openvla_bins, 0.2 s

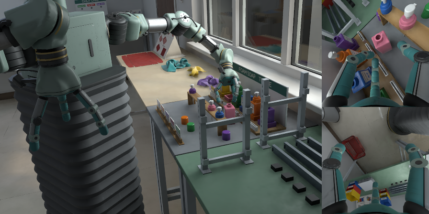R -204 49 700, 9 92 37, 65 -34 68, 142, tips 0 -82 147, 71 41 147, -71 41 147. L 328 -38 1454, 7 89 -45, -99 10 3, 42, tips 0 64 146, 10 -6 147, -10 -6 146. Base. Camera 620, -9 -92 -37

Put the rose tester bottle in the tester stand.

128 128 128 128 128 128 255 128 128 128 128 128 128 128 128 128 127 127 126 133 139 125 87 128 113 128 136 124 128 120 124 128 128 128 128
